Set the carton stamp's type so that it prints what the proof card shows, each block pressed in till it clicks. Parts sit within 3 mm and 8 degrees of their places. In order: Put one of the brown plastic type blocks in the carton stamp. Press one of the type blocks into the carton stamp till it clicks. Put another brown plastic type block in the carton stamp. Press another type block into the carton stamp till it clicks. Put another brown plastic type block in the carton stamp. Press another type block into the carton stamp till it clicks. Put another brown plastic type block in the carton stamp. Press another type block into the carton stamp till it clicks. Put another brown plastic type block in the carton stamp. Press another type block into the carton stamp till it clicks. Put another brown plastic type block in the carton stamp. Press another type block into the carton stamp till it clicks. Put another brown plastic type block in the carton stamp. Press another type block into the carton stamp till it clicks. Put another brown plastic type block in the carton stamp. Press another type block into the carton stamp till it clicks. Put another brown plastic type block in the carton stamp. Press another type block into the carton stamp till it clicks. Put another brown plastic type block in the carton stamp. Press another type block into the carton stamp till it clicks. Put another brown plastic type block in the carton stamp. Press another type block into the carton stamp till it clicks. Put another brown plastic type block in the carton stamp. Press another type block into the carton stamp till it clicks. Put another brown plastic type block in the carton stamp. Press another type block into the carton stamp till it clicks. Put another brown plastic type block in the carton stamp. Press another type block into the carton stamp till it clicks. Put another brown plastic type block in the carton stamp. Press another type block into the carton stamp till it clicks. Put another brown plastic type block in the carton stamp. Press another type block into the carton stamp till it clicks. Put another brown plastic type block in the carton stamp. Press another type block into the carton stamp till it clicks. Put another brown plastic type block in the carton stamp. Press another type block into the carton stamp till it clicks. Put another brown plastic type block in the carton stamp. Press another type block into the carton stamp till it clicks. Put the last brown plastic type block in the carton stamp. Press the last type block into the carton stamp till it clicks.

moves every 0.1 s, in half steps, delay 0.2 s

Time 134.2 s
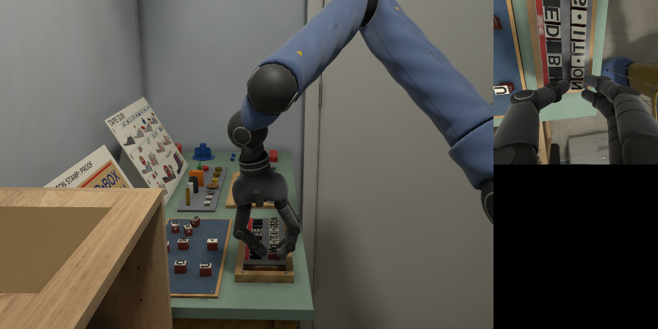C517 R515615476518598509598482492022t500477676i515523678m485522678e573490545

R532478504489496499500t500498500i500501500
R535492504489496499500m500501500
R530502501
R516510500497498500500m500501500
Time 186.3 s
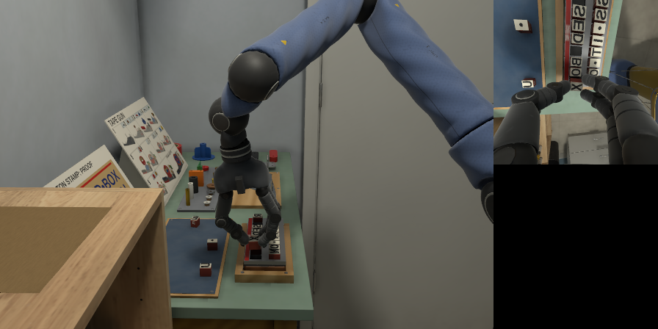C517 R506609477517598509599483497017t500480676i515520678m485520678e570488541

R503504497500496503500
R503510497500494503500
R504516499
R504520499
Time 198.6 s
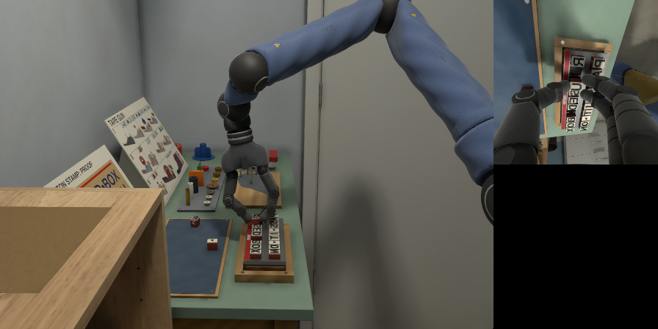C517 R507614515519598492598481502017t500480676i515520677m485519678e592495563

R498500501
hold
hold
R502498499
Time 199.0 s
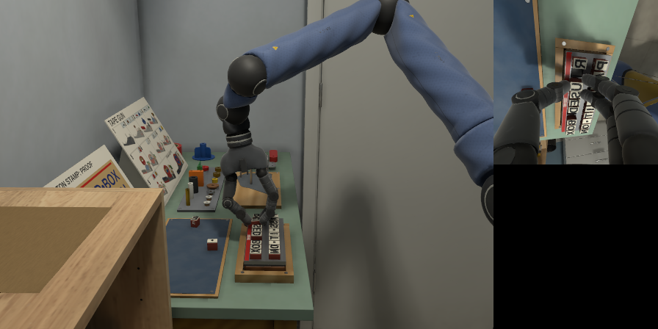C517 R507615515519598492598481502017t500480676i515520677m485519678e591495563

hold
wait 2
Rt500503499i500497499m500497499
Rt500499500i500499500m500499500
Rt500498500i500502500m500502500
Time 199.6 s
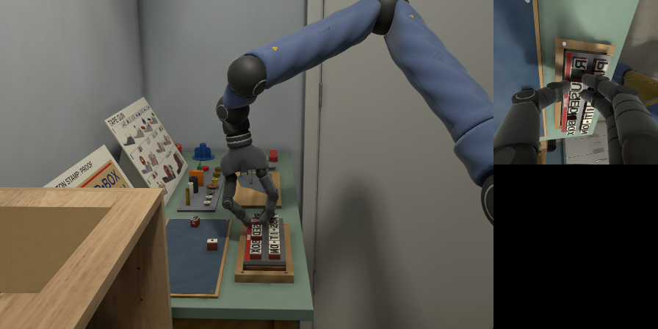C517 R507615515519598492598481502017t500480676i515520677m485519678e591495563

Rt500498500i500503500m500503500
Rm500502500
hold
R504490499t500499500m500501500
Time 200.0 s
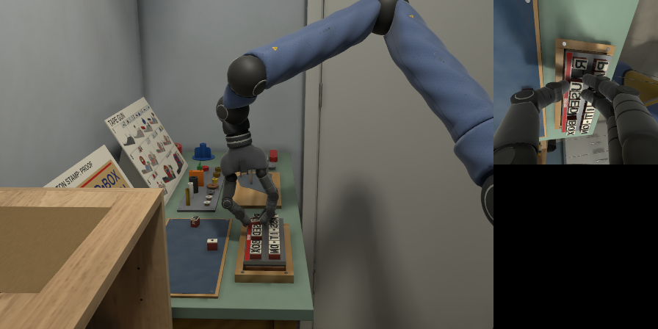C517 R507615515519598492598481502022t500477676i515522678m485522678e591495563

R506478498503502500500t500498500
R513472497508504501500m500501500
R529474494511504501500m500501500
R536484493508504501500
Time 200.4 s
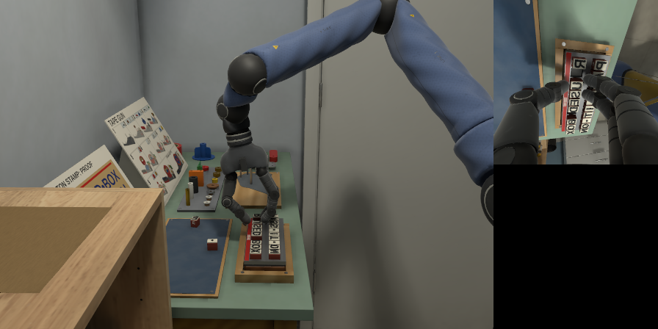C517 R507612515519598493598481501024t500476676i515523678m485523678e592493561

R533494496506502500500
R521506497504500499500
R507512496i500501500
R499512496
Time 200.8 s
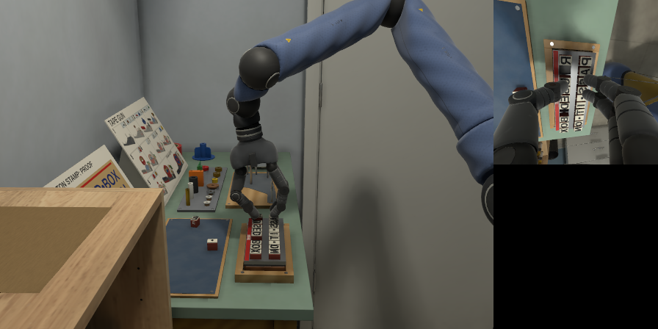C517 R513610515518598498598482498025t500475676i515523678m485523678e596491561

R499510498t500498501
R502510499
Rt500495503
Rt500493503
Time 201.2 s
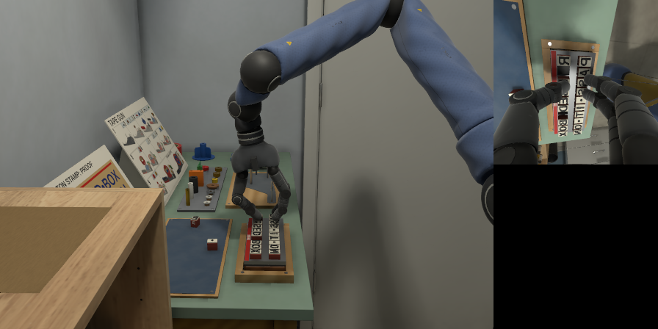C517 R513612514518598499598482497022t500479674i515524678m485523678e594491561

hold
Rt500491504
R503510500t500490504
R502512499t500489504
Rt500489504
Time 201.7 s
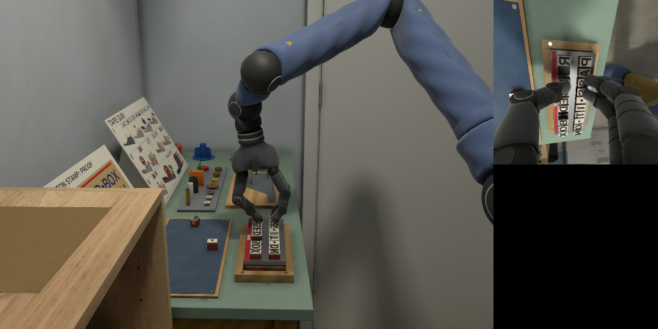C517 R513612514518598499598482497022t500479675i515524678m485523678e594491561

R503512500t500488504
Rt500487505
Rt500486505
Rt500484505
R503504500500508497500t500484505
R503490500499522498500t500483505
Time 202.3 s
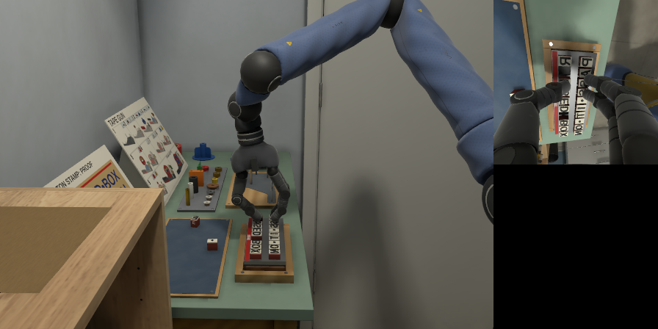C517 R513612514517598499598483497022t500479675i515524678m485523678e594492561

R487478509500540500500t500483505
R461474522500554503500
R441478532501564504500t500504499
R432488537503566503500t500511497e479512503
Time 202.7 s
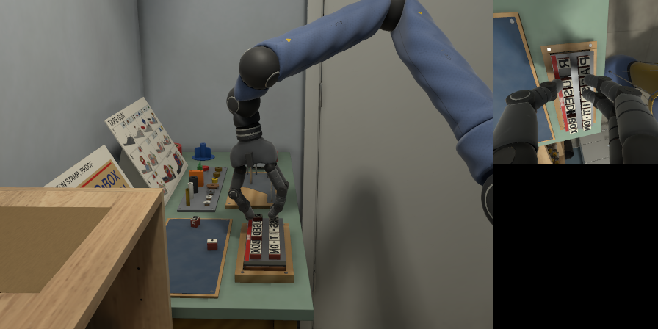C517 R509609517516599495594483471038t500463680i515524678m485524678e595494564

R426494539504566505500t500511496e473498486
R423494539504566505500t500507498e471508493
R424496541504566505500
R424498541505564506500
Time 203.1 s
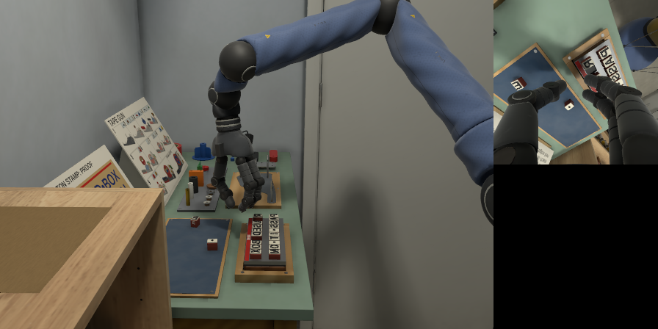C517 R493607525510599490570486430027t500474677i515524678m485524678e590496563

R424502541507564505500
R426506539505566503500
R435516534505566503500
R448528526505566503500
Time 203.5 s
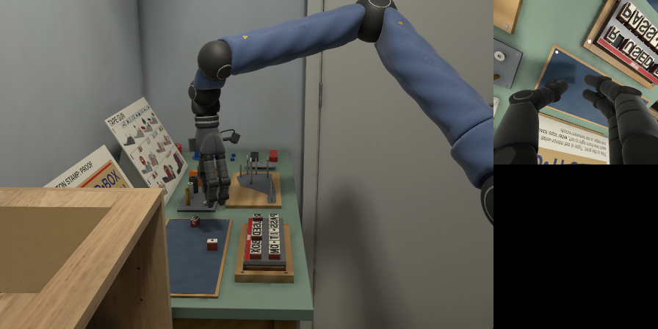C517 R476609534504599491529490405026t500475677i515524678m485524678e582501563

R467532517507558502500
R487526506504544502500
R497514500503530503500
R502506499503516503500
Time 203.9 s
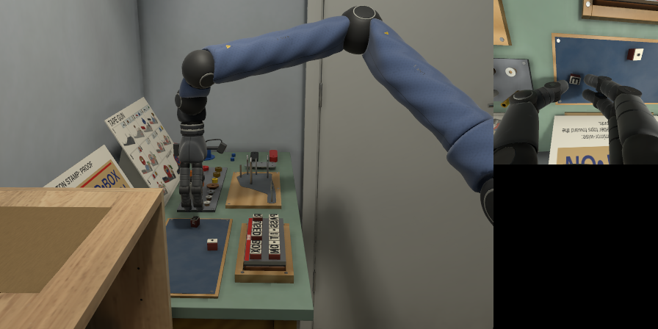C517 R468615538500600493488493401026t500475677i515524678m485524678e576508566

R503500497501506502500
R503500497500502500500
hold
hold
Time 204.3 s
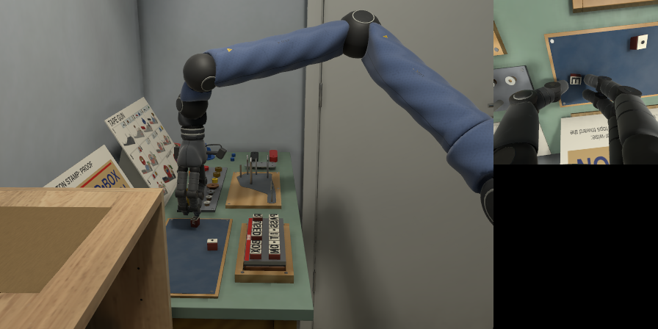C517 R467617538499600494480494402026t500475677i515524678m485524678e576510567

hold
hold
R503510500
R503524500
R503528500
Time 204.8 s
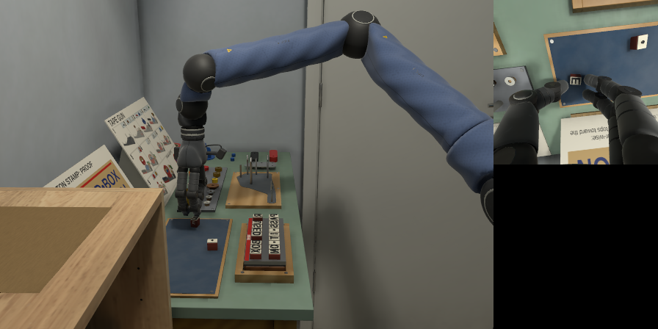C517 R467618538499600494480494402026t500475677i515524678m485524678e576510567

R503520497
R503508497
R502500499
R503498500
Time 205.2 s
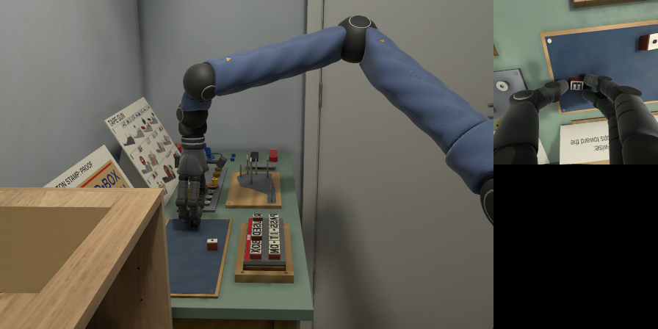C517 R468623538499600494480494402026t500475677i515524678m485524678e575513568

Rt500505500i500497500m500496500
Ri500496500m500495500
R502496499t500506500
Rt500501500i500496501m500499500
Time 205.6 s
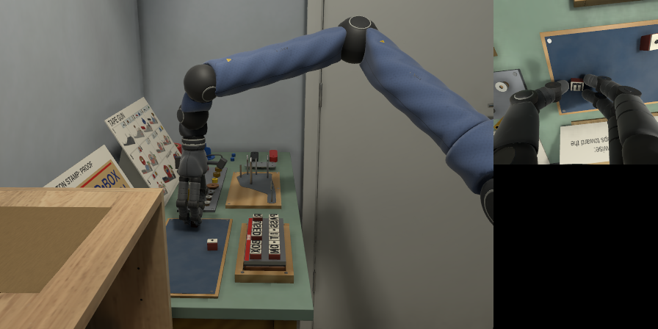C517 R468623539499600494480494402020t500478677i515522678m485521678e575513569

Rt500503499i500499500m500498500
Rt500506498i500497499m500496499
Rt500509497i500496498m500494498
Rt500508497i500495498
Rt500509497i500493498m500492498
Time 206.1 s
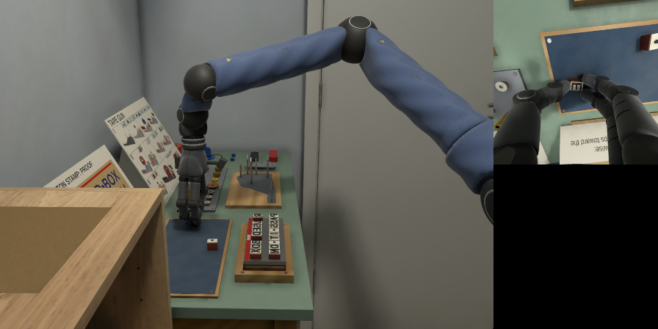C517 R468623539499600494480494402018t500480677i515521678m485520678e575513569

Rt500508497
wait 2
R502484499
R503468497500498500500
R507448496500484503500
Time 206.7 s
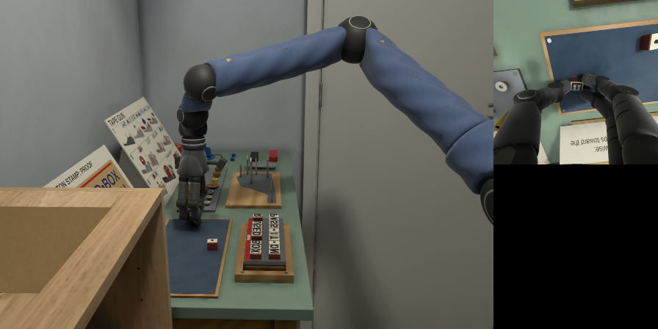C517 R468623539499600494480494402017t500481677i515520678m485520679e575513568

R516436494498464504500
R535440486497444503500
R555452475494430502500
R568470469493424501500
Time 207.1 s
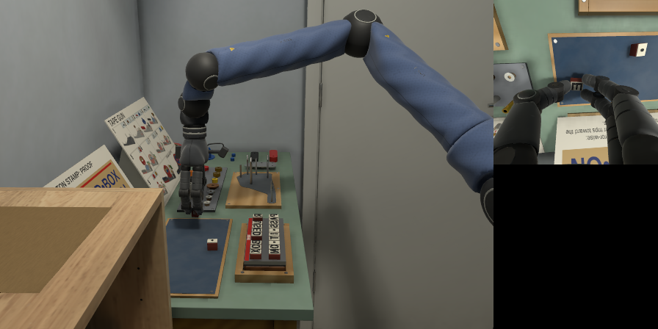C517 R470612538498600493498493400017t500481677i515520678m485520679e581506567

R572482468493422501500
R574492466492422499500
R575496465492422499500
R575498465492422496500
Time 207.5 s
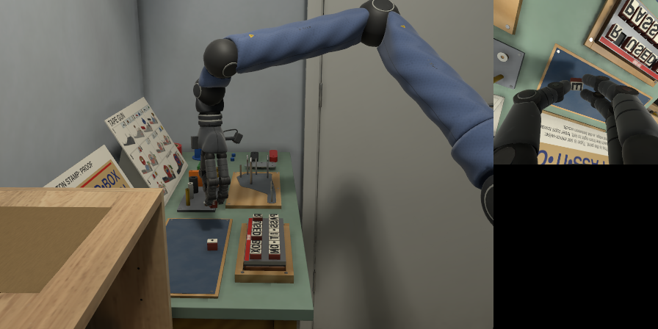C517 R484607531502599488552489415017t500481677i515520678m485520679e591501568

R572498465493424495500
R569500467493422495500
R559502471493426495500
R541504481495440494500
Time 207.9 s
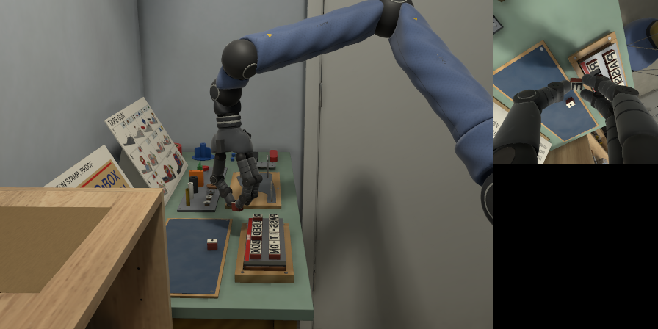C517 R499607524511598486589484458017t500481677i515520678m485520679e597494565

R524506488496456495500
R512506495497472497500
R506502498499486498500
hold
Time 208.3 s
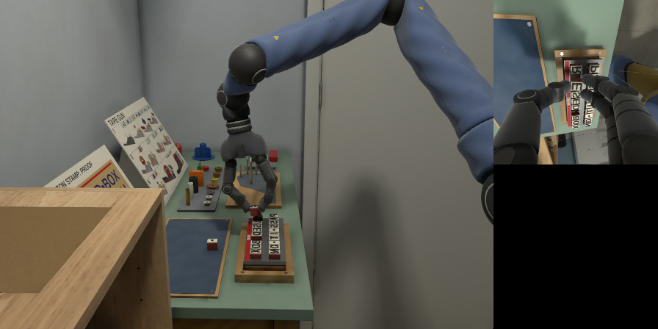C517 R507609520519598489598480497017t500481677i515520678m485520679e595489559

R502498499
R502498499500500500500
hold
hold
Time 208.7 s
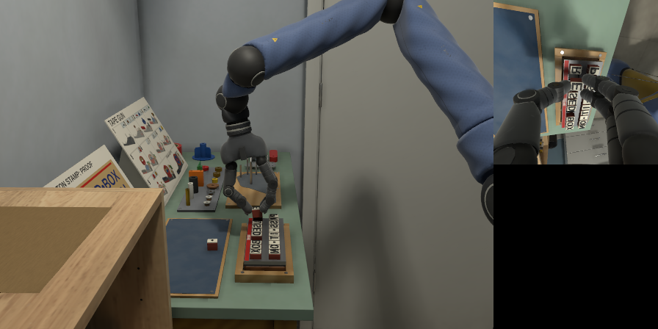C517 R507609520520597490598480501017t500481677i515520678m485520679e595488558

hold
R503502500499500498500
R503510500497500497500
R503516500
R502518499
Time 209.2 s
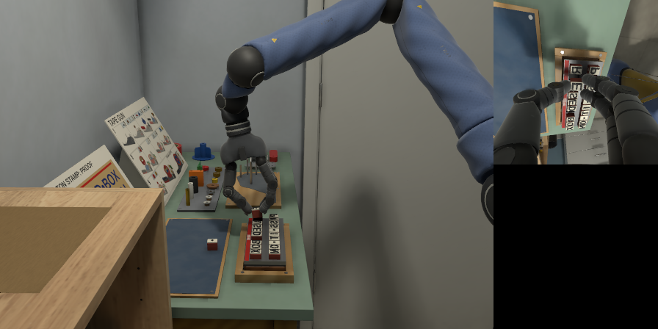C517 R507610520521597489598479501017t500481677i515520678m485520679e594489558

R503514497
R503510497
R501504502
R498500504
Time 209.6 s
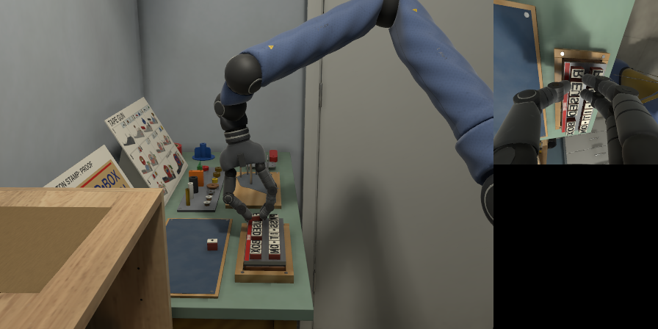C517 R507614520522597488598478501017t500481677i515520678m485520679e592491560

hold
R502500499
R502500499500498500500
hold
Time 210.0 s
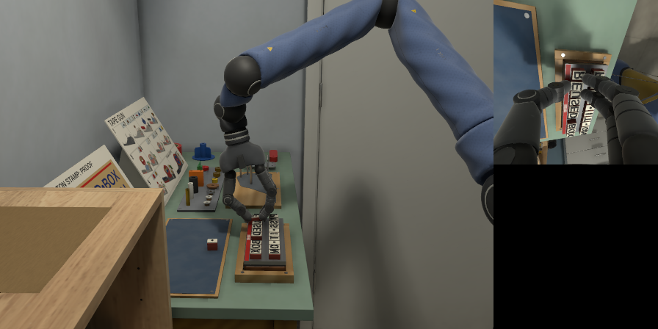C517 R507615521522597488598478501017t500481677i515521678m485520679e592491560

hold
R502496499
hold
hold
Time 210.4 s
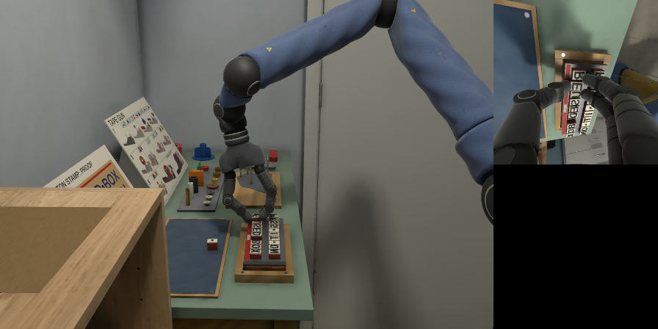C517 R507615521522597489597478502017t500481677i515521678m485520679e592491559

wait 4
Rt500507498m500492497
Rt500506498
Rt500503499i500497499m500496499
Rt500500499i500501500m500501500
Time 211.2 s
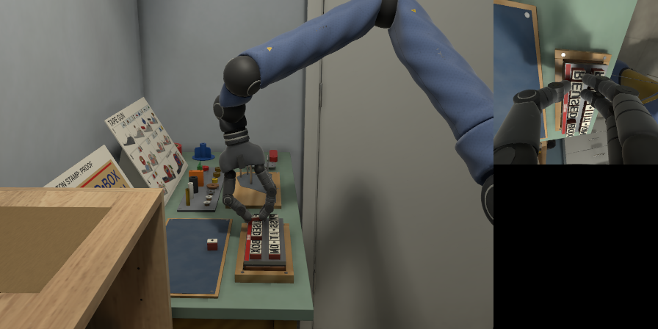C517 R507614521522597488598478502017t500481677i515521678m485520679e592491559

Rt500499500i500502500m500502500
Rt500497500i500503500m500503500
Rt500496500i500504500m500503500
Rt500497500i500503500
Rt500498500m500502500
